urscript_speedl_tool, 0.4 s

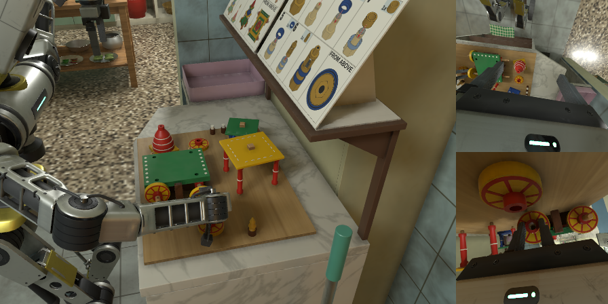R -73 719 781, -18 62 76, -97 0 -22, 27. L -391 390 1127, 0 100 0, -12 0 99, 110. Base. Camera 775, 0 58 82, 100 1 0

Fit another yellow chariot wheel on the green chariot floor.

speedl(in_tool([-0.006, -0.001, 0.009, 0.02, -0.02, 0.01]), a=5) # right
rq_move(219) # right
speedl(in_tool([0.000, 0.000, 0.000, 0.00, 0.00, 0.00]), a=5) # left
rq_move(0) # left
set_base([0.000, 0.000, 0.000])
